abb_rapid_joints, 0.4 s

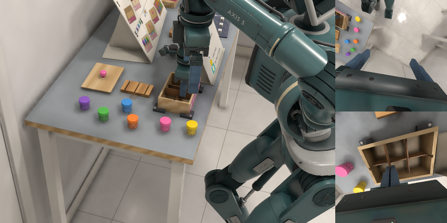R joints 100 57 -120 135 -102 71 97, 310 -205 53, 1 1 -100, -31 -95 -1, 2. L joints -20 138 56 97 140 -104 46, 352 224 440, 0 0 -100, 0 100 0, 110. Torso joints 364. Base. Camera 470 1058 1024, -7 -77 -64, -100 4 5
T_ROB_R: MoveAbsJ [100.4,56.9,-120.0,134.9,-101.6,70.6,96.6], vmax, fine, tool0;
T_ROB_R: g_MoveTo 1.7;
T_ROB_L: MoveAbsJ [-19.9,138.4,56.1,97.4,139.5,-103.5,46.3], vmax, fine, tool0;
T_ROB_L: g_MoveTo 110.0;
Set_torso [363.5];
Set_base [0.0,0.0,0.0];

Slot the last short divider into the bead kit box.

T_ROB_R: MoveAbsJ [96.9,55.9,-121.2,133.4,-105.7,68.5,97.5], vmax, fine, tool0;
T_ROB_R: g_MoveTo 0.0;
Set_base [-0.1,-0.1,0.0];
